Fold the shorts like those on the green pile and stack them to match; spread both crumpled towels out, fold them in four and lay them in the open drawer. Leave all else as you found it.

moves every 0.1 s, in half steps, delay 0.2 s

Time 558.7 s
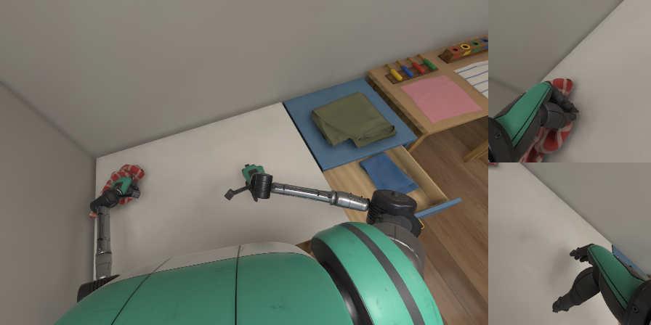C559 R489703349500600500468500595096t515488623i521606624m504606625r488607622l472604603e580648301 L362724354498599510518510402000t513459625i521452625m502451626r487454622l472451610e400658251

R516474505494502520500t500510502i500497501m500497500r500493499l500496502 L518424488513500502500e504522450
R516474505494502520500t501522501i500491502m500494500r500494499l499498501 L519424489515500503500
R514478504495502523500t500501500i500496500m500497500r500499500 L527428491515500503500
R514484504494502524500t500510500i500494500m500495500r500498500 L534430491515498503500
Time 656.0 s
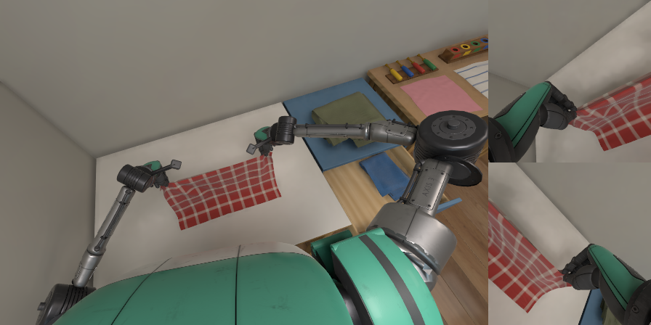C559 R503675368504600493449508586000t514541625i522552626m503550626r487547622l473549609e587596316 L417675340503600492538492408000t517458623i522447626m503452625r488453622l472451609e386649247

R488540540504500501500 L484540540
R488542540 L484542540503500502500
R488542540503498502500 L484542540503500502500
R488544540503500502500 L484542540505498503500
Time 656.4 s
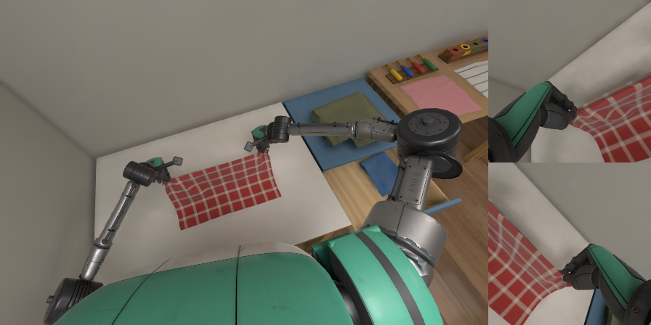C559 R500683377503600495450506586000t514541625i522552626m503550626r487547622l473549609e581599320 L414683348502600494538493408000t517458623i522447626m503452625r488453622l472451609e389650250

R488542540504500501500 L485542538
R491536532506500502500e470516514 L487536530506500502500
R494530524505500503500 L490530522506500502500
R494526520505500503500 L489528517505500503500
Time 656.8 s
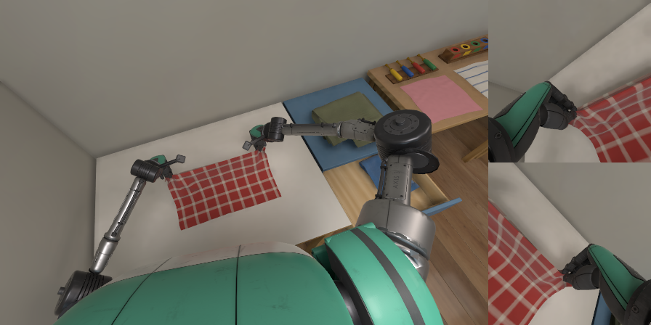C559 R497692385502600496449504586000t514541625i522552626m503550626r487547622l473549609e573603324 L411692356501600496538496408000t517458623i522447626m503452625r488453622l472451609e393651254

R496526517 L490526515505498503500
R498516511504500501500 L493514510
R499506504 L498506503
R502500501
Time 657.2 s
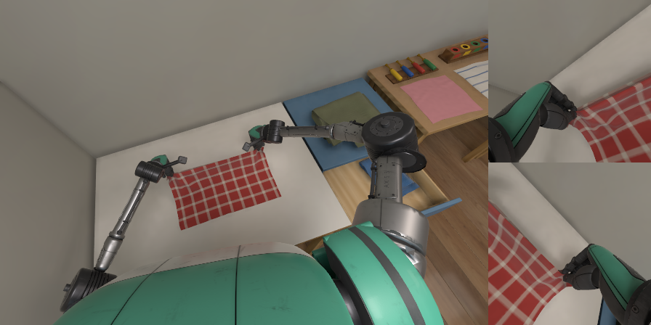C559 R496697389500600499449501586000t514541625i522552626m503550626r487547622l473549609e569606326 L409697360500600499538499408000t517458623i522447626m503452625r488453622l472451609e395652255

hold
hold
hold
hold
R508502481503502502500 L503502481503502502500
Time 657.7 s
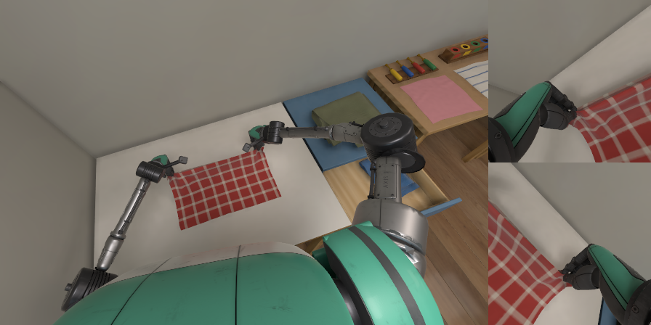C559 R496698389500600500449500586000t514541625i522552626m503550626r487547622l473549609e569607326 L410697361500600500538500408000t517458623i522447626m503452625r488453622l472451609e395652255

R514506464507504504500 L511504462507504504500
R518506454508504505500 L515506452509504504500
R518506454508504505500 L514506454509504504500
R515512459508502505500 L511514457509502504500
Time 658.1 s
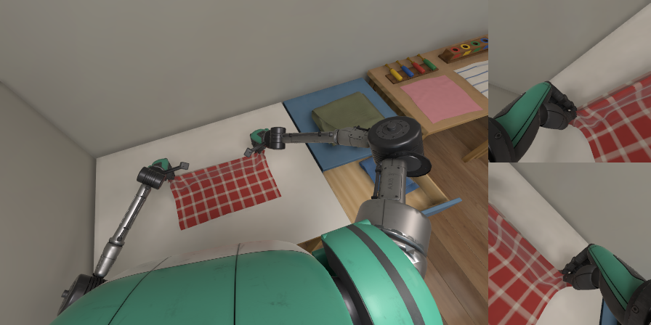C559 R497699385498600503451496587000t514541625i522552626m503550626r487547622l473549609e572608324 L411698356498600503537503407000t517458623i522447626m503452625r488453622l472451609e394654251

R512520463511500505500e529520481 L511520462511502505500
R513524466511500505500 L509524465511500505500e490508457
R513526466510500507500 L510524466511500505500e493506460
R513524466510500507500 L511524464511500505500e497506457
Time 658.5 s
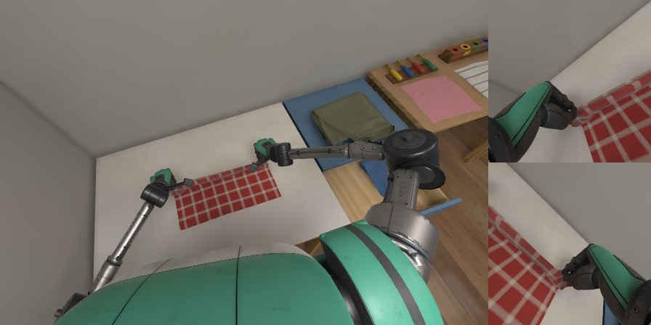C559 R500702377494599511452488587000t514541625i522552626m503550626r487547622l473549609e580613319 L414701348496599511534512407000t517458623i522447626m503452625r488453622l472451609e391656241

R513522466510500507500 L511524464511500505500
R512522467512500508500 L510524466511500505500
R512524467512500508500 L509524468513500506500
R511524469510500507500 L509524468514500504500
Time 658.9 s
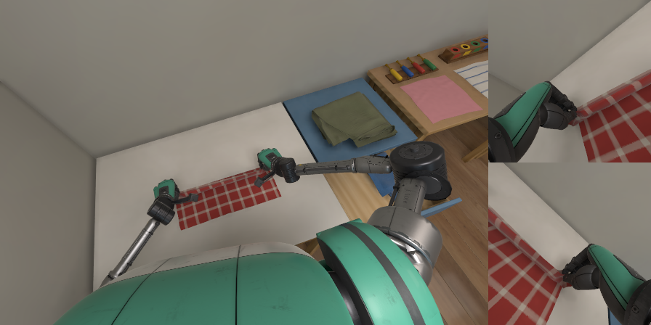C559 R502706370490598518453479586000t514541625i522552626m503550626r487547622l473549609e585618315 L416706341493598519534520408000t517458623i522447626m503452625r488453622l472451609e390658233

R511524469511500505500 L509524468512498503500
R513524470513500506500 L510524471511498505500
R513524470512500508500 L510522471511500505500
R510520473510500507500 L509520472511500505500
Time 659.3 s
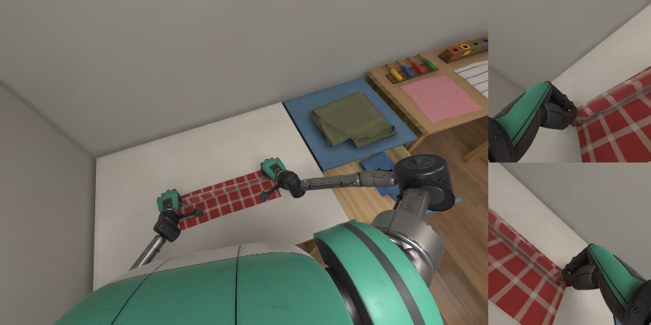C559 R504712364486595526454470584000t514541625i522552626m503550626r487547622l473549609e589623310 L418712335489595528534530411000t517458623i522447626m503452625r488453622l472451609e392660224

R509516475510500507500 L506516476511500505500
R510514478511500505500 L505516477509500504500
R508514477509500504500 L507514478509500504500
R508514477508500505500 L505514477509500504500e506502480
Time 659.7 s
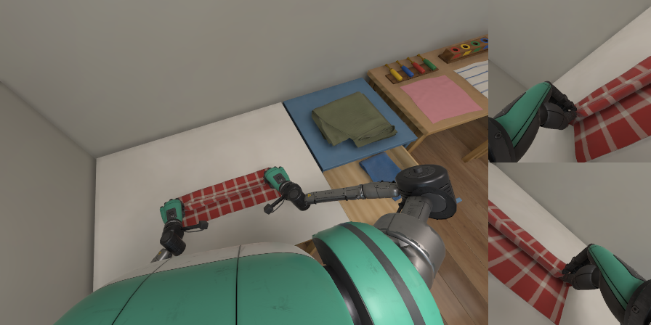C559 R506716359481592534456462581000t514541625i522552626m503550626r487547622l473549609e591628306 L420716329486592536532538413000t517458623i522447626m503452625r488453622l472451609e394661218

R508514477510500507500 L507514478509500504500e505502482
L504510486
hold
R500500500 L497498501502500501500
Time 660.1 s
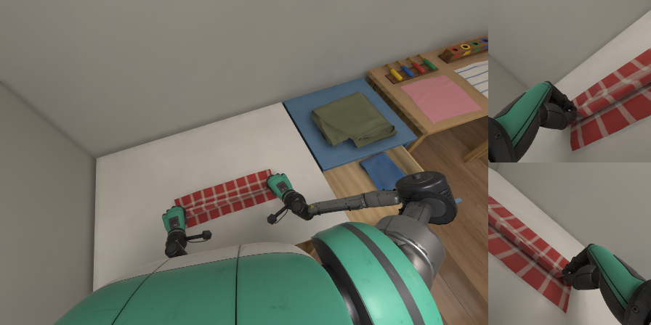C559 R508719354478589540458455578000t514541625i522552626m503550626r487547622l473549609e591631304 L421719325484590542531545416000t517458623i522447626m503452625r488453622l472451609e395662213

hold
hold
Rt506542476i497477488m502487493 L500500500498498499500t504464479i497526487m502510494
R503498499498500499500t504529485i498487494m501496496r499507501l498506501 Lt502477488i498516493m501502497r499493501l499494501
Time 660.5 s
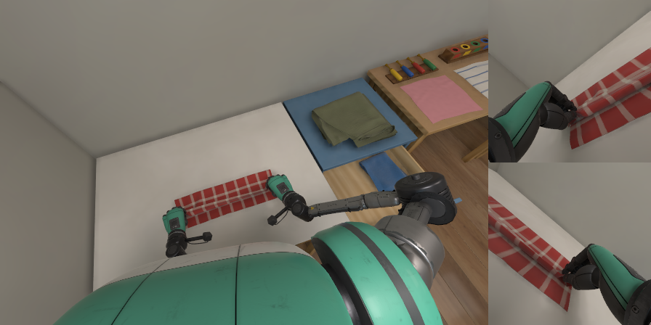C559 R508719354478589540458455578000t514541625i522552626m503550626r487547622l473549609e591631303 L421719325484589543531545416000t517458623i522447626m503452625r488453622l472451609e395662212

Rt502500497i499507499m501513500r499517501l497518502 L500498500498500499500t499502498i499495499m500484501r499483501l498484502
R500500500498500499500t501480500i499519500m500522500r499522500l499524500 Lt498521501i499481500m500472502r499475500l500478501
R500500500498500499500t500474500i499522499m501519500r500521499 L498500499497500501500t499526501i499478498m501477500r500483499l502479499
R498500499498498499500i499518499m501515499r501512499 Lt499523502i500482499m501486499r501491499l502487498
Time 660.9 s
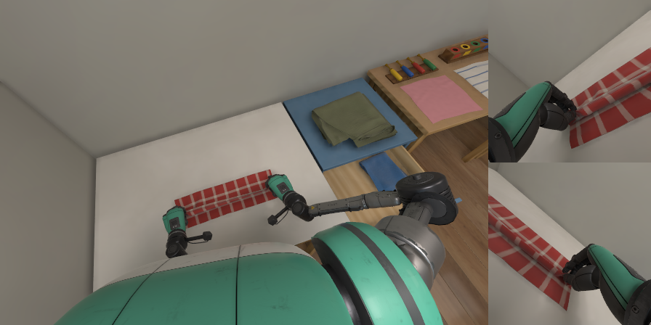C559 R508719354479590539457455579000t515542623i522557626m504557625r486558623l470561611e592631303 L421719325484590541532544416000t516458622i521444626m503443626r487442623l470440611e396662212

R498500499498500499500t500491500i500507500m501506500r501507500l502506499e496494507 L502500501498500499500t500509500i500493499m500496498r501494499
R500500500497500498500i500501500m500503500 L503500499497500498500
Rl501503500 Lt500499500m500501500l500499500
R501500498498500499500i500499500 L500500500498500499500
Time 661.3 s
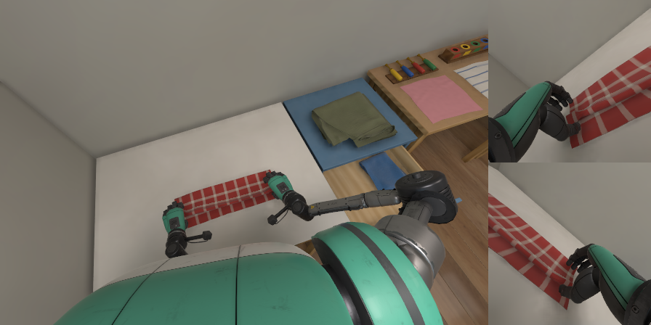C559 R508719354479590538457457579043t515518624i521576625m504575625r487575622l472576609e591630304 L421719325485590540532543415043t515482624i521424625m504424625r487426622l472423609e395662213

R499500497498500499500 L498500499498500499500
hold
R500500500498500499500 L500500500498500499500
hold
